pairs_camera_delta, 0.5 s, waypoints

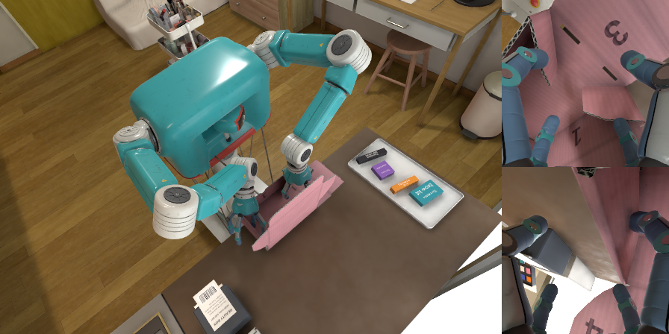R -15 211 952, 4 97 25, 92 7 -39, 91, tips 0 -52 123, 57 0 123, 0 52 123, -52 0 123. L 159 69 1018, 14 57 81, 77 -58 27, 86, tips 0 50 123, 52 0 123, 0 -49 123, -54 0 123. Base. Camera 1739, -14 -55 -82

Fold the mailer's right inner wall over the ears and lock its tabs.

R: position x=+1 y=+5 z=+2 rotation rx=+4.0 ry=-3.5 rz=+2.0 thumb thumb_x=+0 thumb_y=-1 thumb_z=+0 index index_x=-13 index_y=+0 index_z=+1 middle middle_x=+0 middle_y=+0 middle_z=+0 ring ring_x=+0 ring_y=+0 ring_z=+0 | L: position x=+2 y=+4 z=+13 rotation rx=+1.1 ry=-0.6 rz=-0.3 grip=+1 thumb thumb_x=+0 thumb_y=+0 thumb_z=+0 index index_x=-1 index_y=+0 index_z=+1 middle middle_x=+0 middle_y=+0 middle_z=+0 ring ring_x=+5 ring_y=+0 ring_z=+2 | base forward=+0 left=+0 turn_left=+0.0
